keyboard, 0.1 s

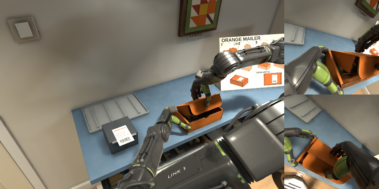R 238 499 646, 7 99 -14, -41 15 90, 59, tips 15 9 124, 21 82 125, 4 83 125, -13 83 122, -27 85 109. L 153 579 622, 79 49 37, 43 0 -90, 96, tips 14 23 118, 21 -115 118, 5 -114 120, -12 -109 120, -28 -108 100. Base. Camera 620, -2 58 82, 100 4 0

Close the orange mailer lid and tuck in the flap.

R> x16
